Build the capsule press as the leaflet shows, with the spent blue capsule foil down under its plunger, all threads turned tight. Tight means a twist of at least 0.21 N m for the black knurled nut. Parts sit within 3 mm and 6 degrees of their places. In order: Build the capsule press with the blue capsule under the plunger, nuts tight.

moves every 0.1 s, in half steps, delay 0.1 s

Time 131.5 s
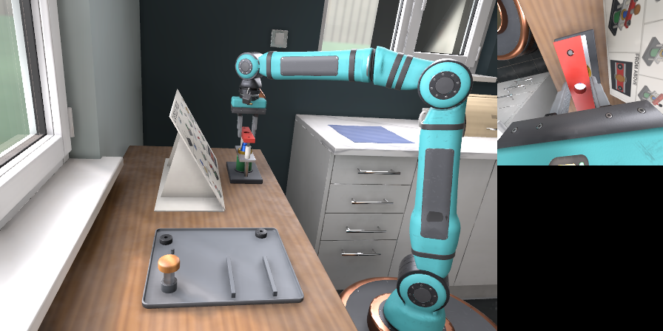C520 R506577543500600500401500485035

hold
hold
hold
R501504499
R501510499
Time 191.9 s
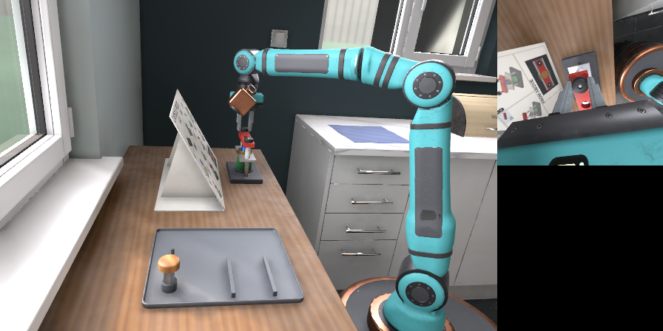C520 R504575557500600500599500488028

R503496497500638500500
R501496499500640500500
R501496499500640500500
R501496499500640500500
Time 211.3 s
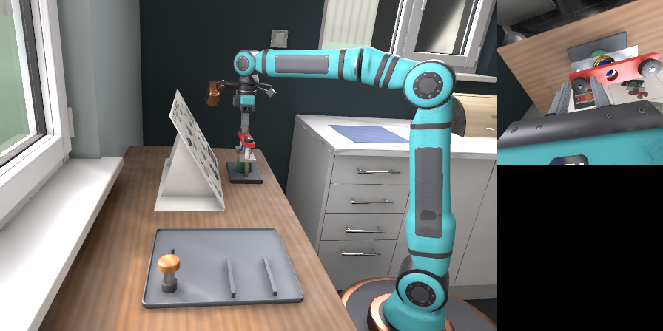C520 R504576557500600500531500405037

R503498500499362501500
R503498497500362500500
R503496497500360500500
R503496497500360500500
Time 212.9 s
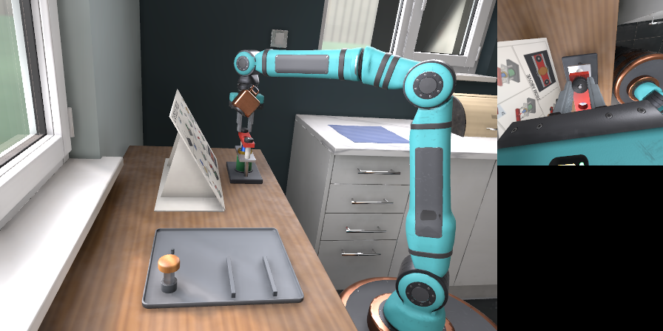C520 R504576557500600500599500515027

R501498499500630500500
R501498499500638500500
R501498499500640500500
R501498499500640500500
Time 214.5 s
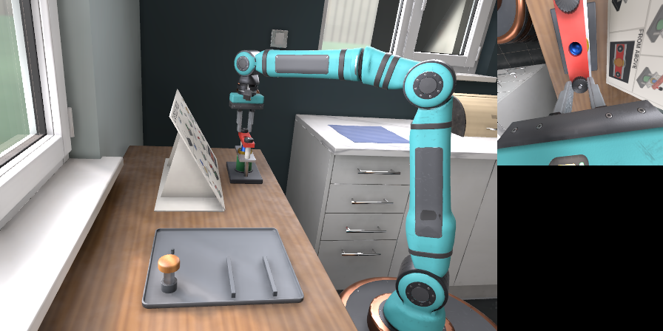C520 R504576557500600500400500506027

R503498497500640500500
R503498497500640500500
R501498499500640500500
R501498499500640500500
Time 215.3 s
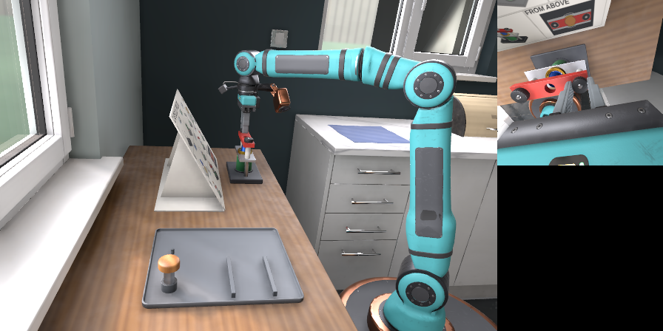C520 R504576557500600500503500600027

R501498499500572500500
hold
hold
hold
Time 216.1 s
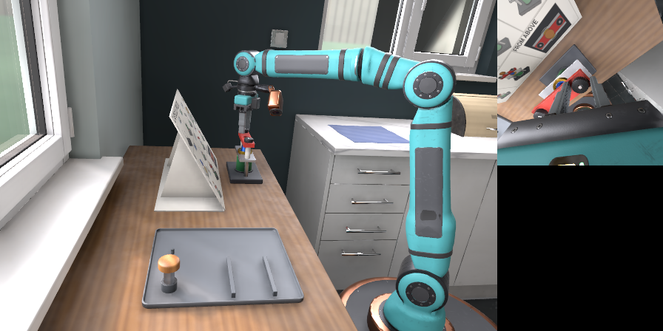C520 R504576557500600500534500594037

hold
R503498497500492500500
R503498497500454500500
R503498497500410500500
R503496500500378500500
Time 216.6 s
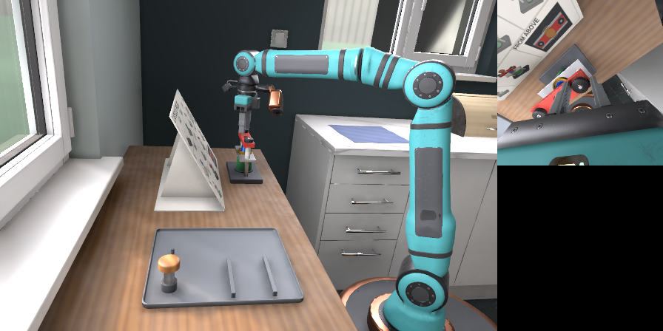C520 R504576557500600500513500599037

R503496500500364500500
R501496499500360500500
R503498497500360500500
R503498497501360501500
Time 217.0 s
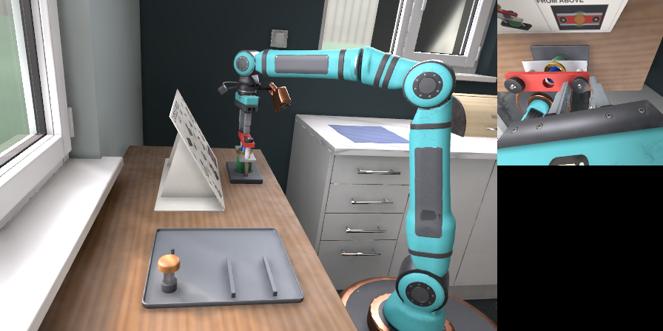C520 R504576557500600500446500584037

R503498497501360501500
R501496499501360501500
R501496499500360500500
R501496499500360500500
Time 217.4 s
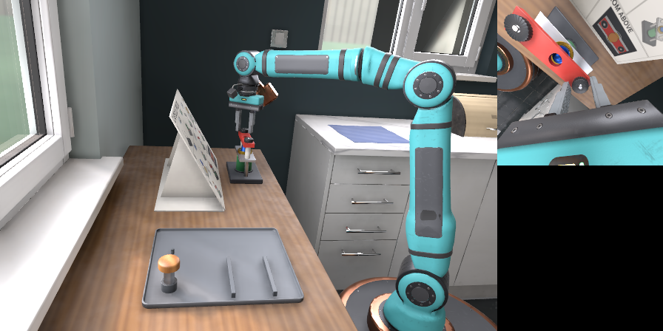C520 R504576557500600500401500517037

R504498499500360500500
R504498499500360503500
R504498499500362503500
R501496499500362503500
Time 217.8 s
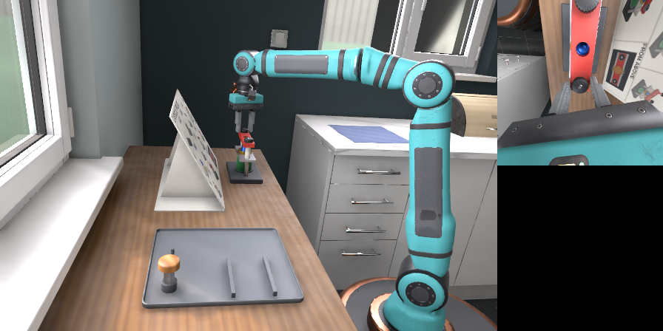C520 R504576557500600500427500432037

R501496499500360500500
R501496499500360500500
R501498499500360500500
R501498499499360501500
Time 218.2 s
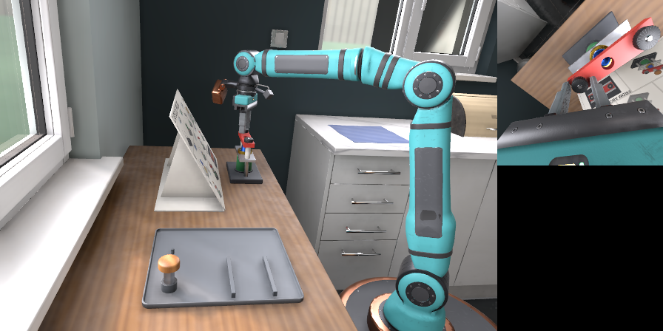C520 R504576557501600500490500401037

R503496497499360501500
R504496499499360501500
R504496499500360500500
R503498500500362500500
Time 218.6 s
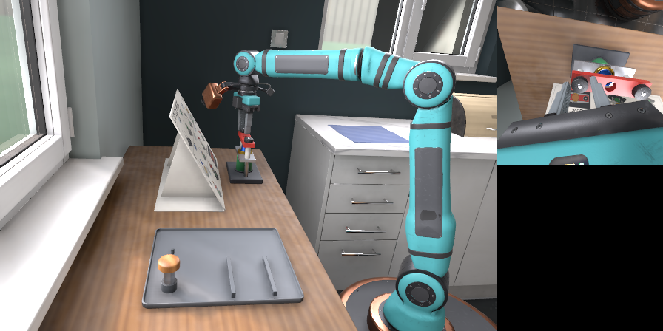C520 R504576557500600500574500432037

R501498499500362500500
R501498499500360500500
R501496499500368500500
R501496499500406500500
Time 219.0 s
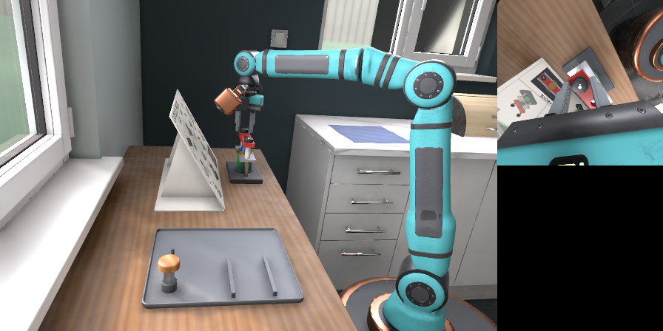C520 R504576557500600500600500497037

R501496499499450499500
hold
R501498499500496500463
R504498499500500500500
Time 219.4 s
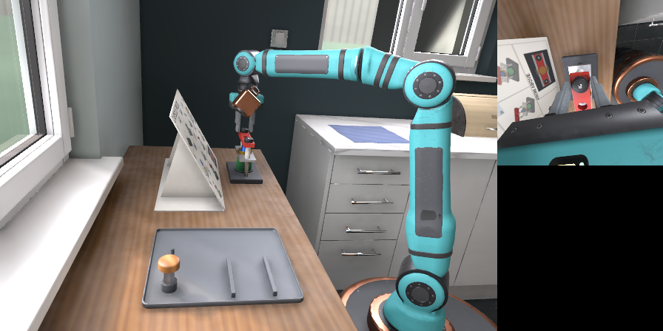C520 R504576557500600500596500528037

hold
hold
R503498497500508500500
R503498497500542500500
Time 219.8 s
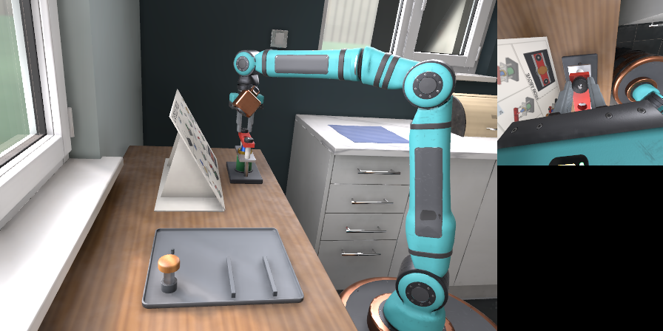C520 R504576557500600500596500528028

R503498497500580500500
R503498497500608500500
R503498497500620500500
R503498497500624500500
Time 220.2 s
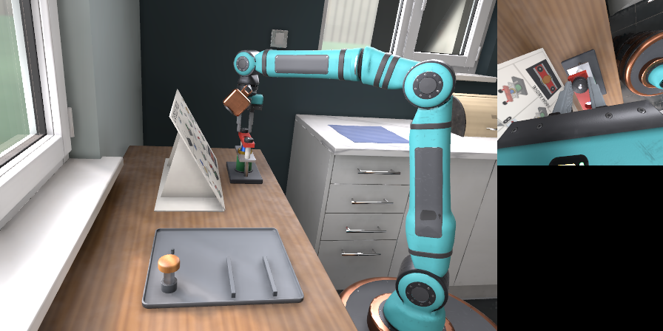C520 R504576557500600500599500484028

R503498497500626500500
R503498497500626500500
R501498499500626500500
R501498499500626500500
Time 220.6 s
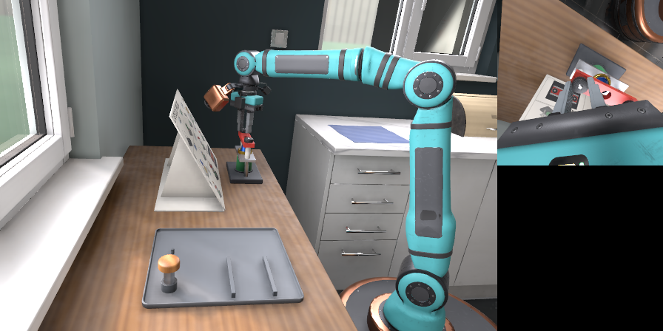C520 R504576557500600500555500417028

R501498499500626500500
R501498499500626500500
R501498499500624500500
R501498499500616500500
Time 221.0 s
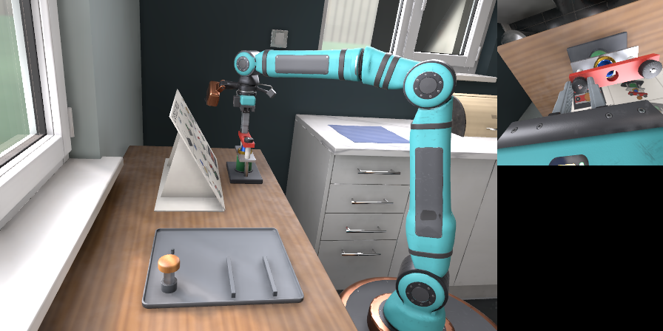C520 R504576557500600500494500400028

R501498499500606500500
R501498499500596500500
R501498499500584500500
R501498499500558500500
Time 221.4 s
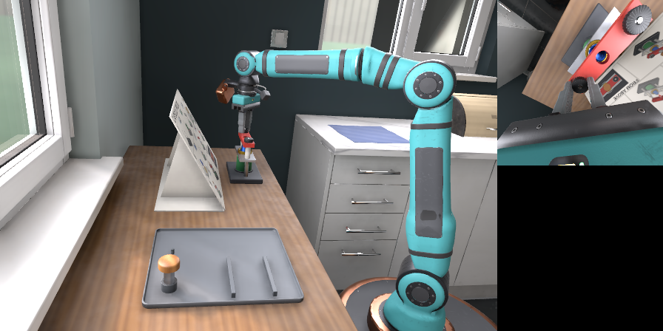C520 R504576557500600500438500422028

R501498499500532500500
hold
hold
hold
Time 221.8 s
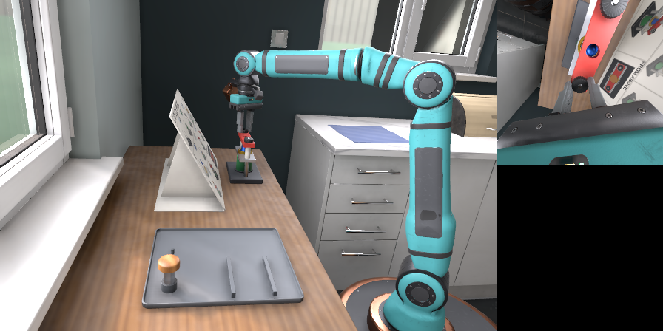C520 R504576557500600500424500435028

hold
R503496497500502500512
hold
hold
hold
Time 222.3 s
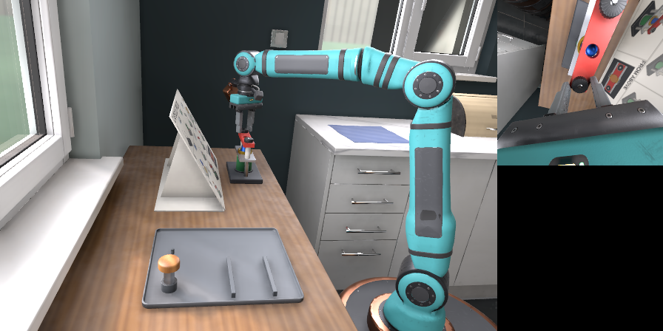C520 R504576557500600500424500435040

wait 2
R501478499
R501456496
R500426483501496501500
R498408463503494503500
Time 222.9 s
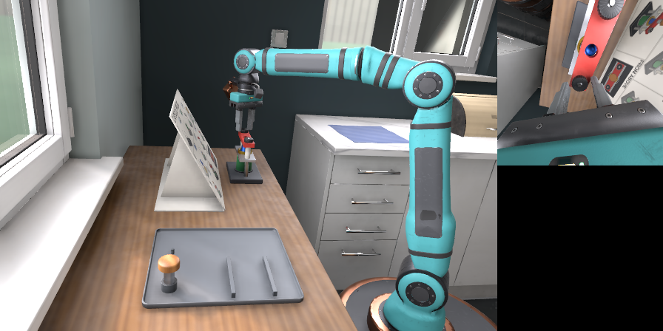C520 R504572557500600500424500435040

R492416429504488504500
R488440399506482506500
R484472378507478507500
R484494370508478509500
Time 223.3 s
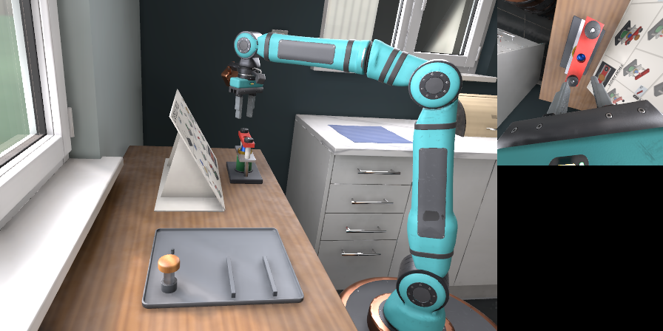C520 R502560545498600502429500430040

R483510365507478510500
R483514365507476510503
R484516364506476509500
R484516364504476510500
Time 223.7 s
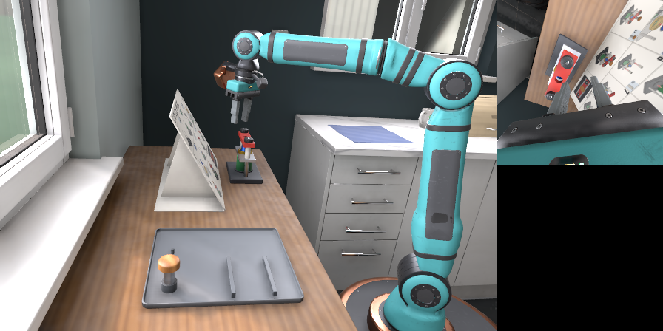C520 R498562520491599507440501420043

R482518364504476510500
R482518364504476510500
R482516364504476510500
R483516363503478511503
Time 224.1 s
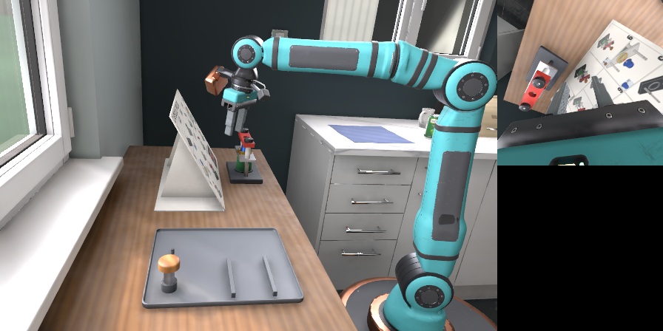C520 R495565500486599509451501413043

R483516363503478511500
R482518364503476511500
R482518364503476511500
R480516363503476511500
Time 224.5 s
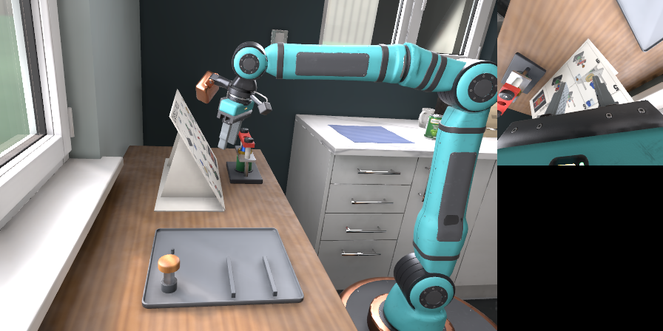C520 R491568474478597509464501407046

R482516361503476511500
R482516361501476513503
R483516363500476511500
R482516364500476511500
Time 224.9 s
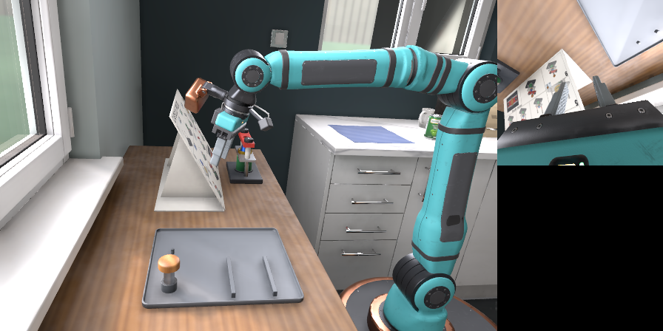C520 R488571454471596508476501403049

R480518363500476511500
R480518363500476511500
R482516361498476513500
R480516363498476513504
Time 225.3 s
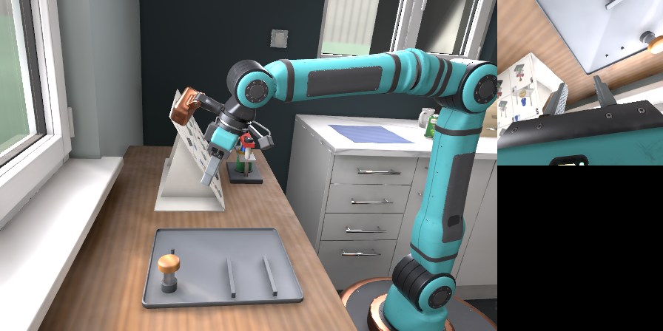C520 R485574428464593504491501400049

R480516363498476513500
R480518363497476511500
R480524363497478511500
R479532370497478511500
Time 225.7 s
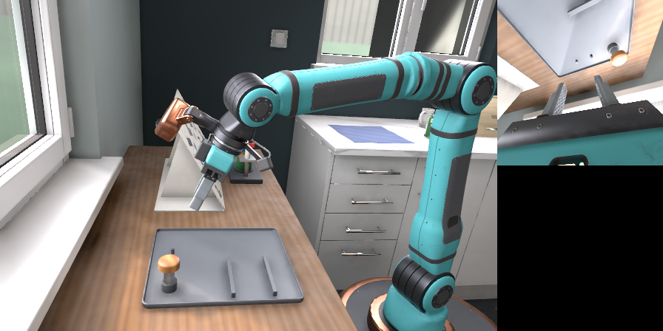C520 R481578405458591498505500400053

R476546389498482510500
R477556416499484507500
R481556449
R486546474
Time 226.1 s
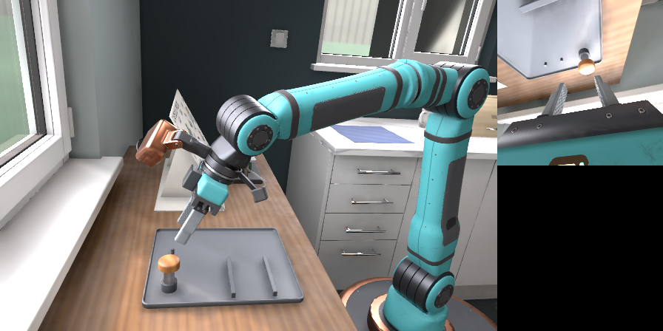C520 R477585390454589494514501401053

R493526493
hold
hold
hold
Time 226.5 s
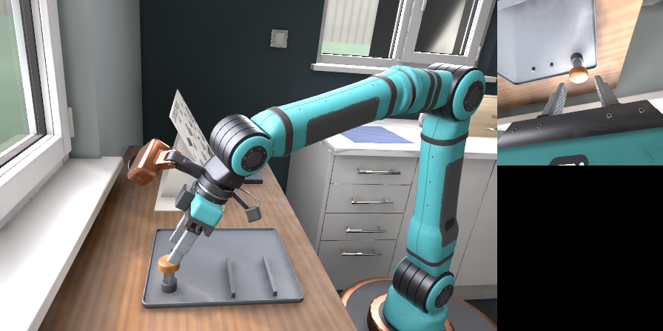C520 R476590388454588493515500401053

R501498501
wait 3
R501498504
R500498506
hold
hold
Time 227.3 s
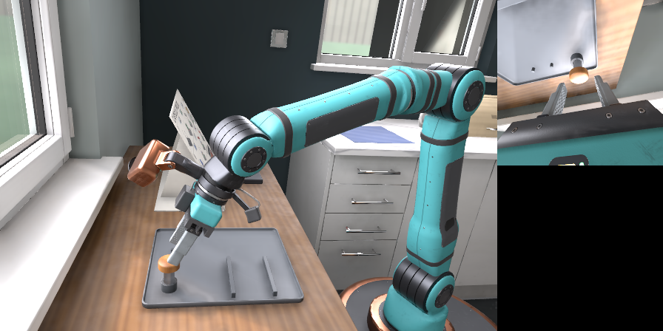C520 R476590388454588493515500401053

hold
R499508501
R497520500
R494532500
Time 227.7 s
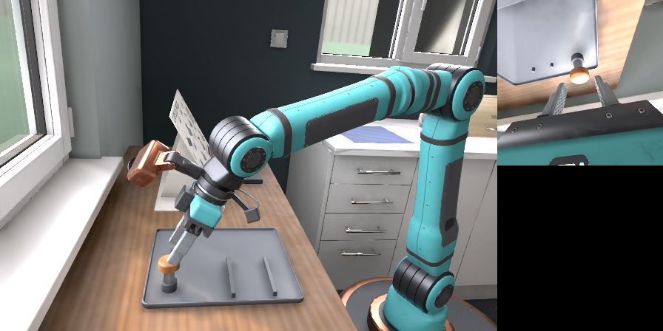C520 R475592388454588493515500401053

R492534500
R493530501
R494522500
R499512501
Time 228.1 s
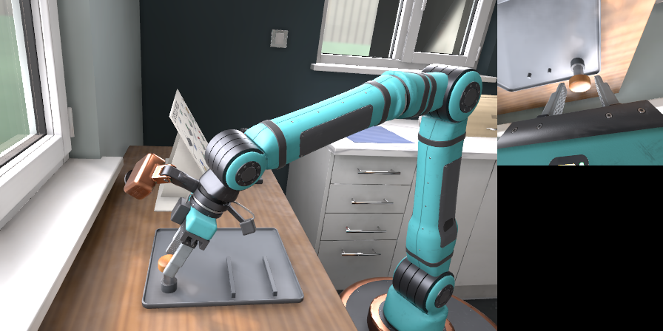C520 R474598388454588493515500401053

hold
hold
hold
R501498501500500500460
R501498501500500500460
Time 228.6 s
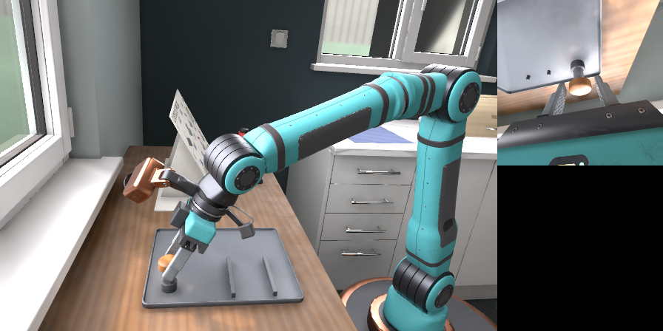C520 R474598388454588493515500401053

R501498501499500501460
R500498503499500501490
R500498503500500500490
R500498503500500500490
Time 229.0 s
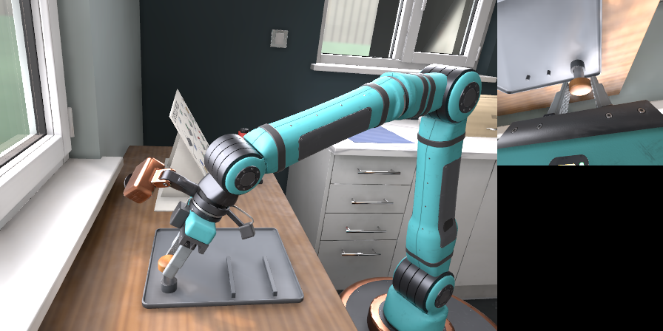C520 R474598388454588493515500401039

hold
hold
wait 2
R501476501
R503454506
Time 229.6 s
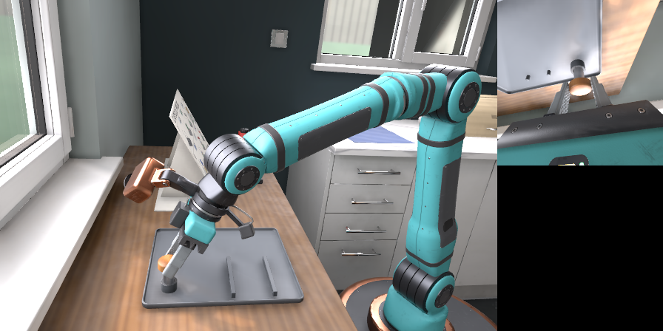C520 R474598388454588493515500401039

R507428527
R515418555
R520424589
R526442618
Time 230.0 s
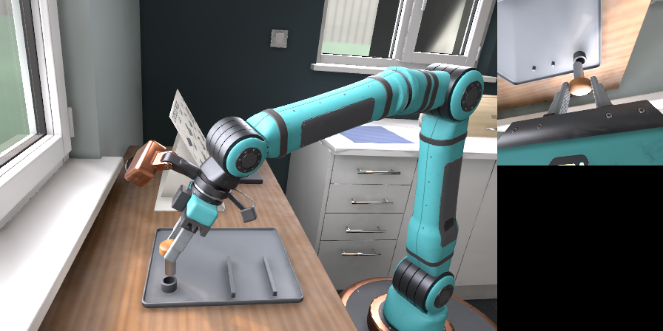C520 R475586395454588493515500401039

R527456633
R530462639
R530466639
R531466640
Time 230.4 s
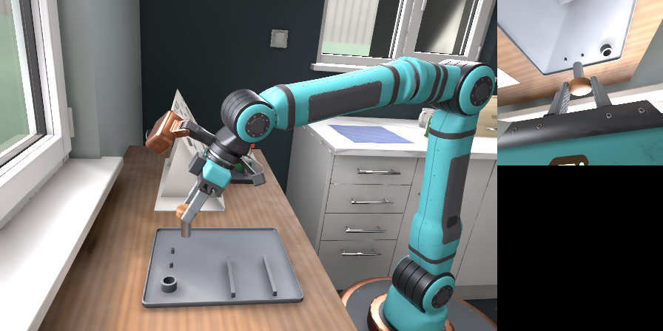C520 R480580417453588492515499401039

R531466640
R530466642
R528466640
R530466639
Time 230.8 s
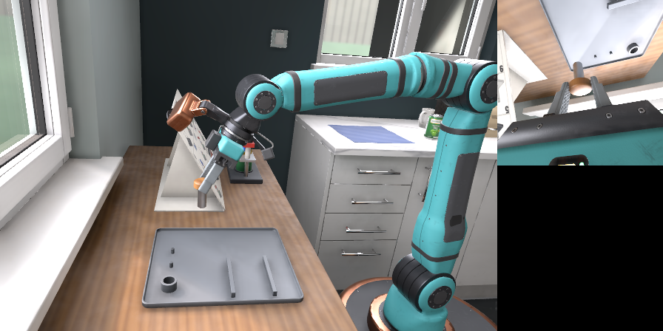C520 R485575441454588492515499401039

R530466639
R530466639
R530468639
R530466639
